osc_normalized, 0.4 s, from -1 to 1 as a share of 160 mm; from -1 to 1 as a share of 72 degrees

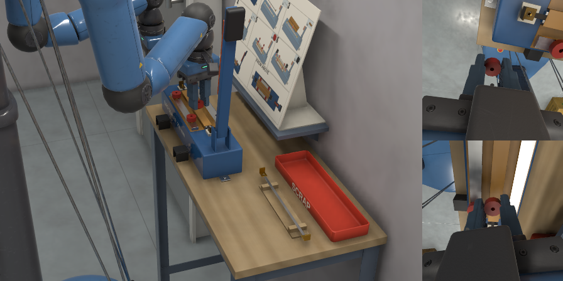R 397 6 119, 0 0 -100, 100 9 0, 23. L 367 210 114, 1 0 -100, -15 -99 0, 23. Base. Camera -326 -1362 974, 41 74 -53, 88 -48 0

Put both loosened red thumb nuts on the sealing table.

[-0.105, 0.096, -0.001, 0.002, 0.000, -0.438, 0.72, -0.006, 0.011, -0.393, -0.001, 0.001, -0.008, 0.72, 0.000, 0.000, 0.000]
